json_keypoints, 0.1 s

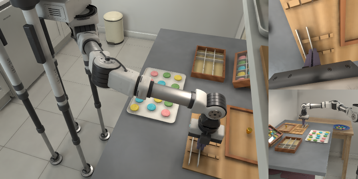R 826 -287 33, 0 0 -100, 100 0 0, 2. Base. Camera 738 -783 758, -24 68 -69, 95 31 -2
{"arm": {"points": [825.8, -286.7, 152.7, 814.7, -287.2, 32.7, 837.0, -287.3, 32.7]}, "base": [0.0, 0.0, 0.000]}

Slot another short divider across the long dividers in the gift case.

{"arm": {"points": [826.0, -276.1, 176.8, 815.9, -276.3, 56.8, 836.2, -277.1, 56.8]}}
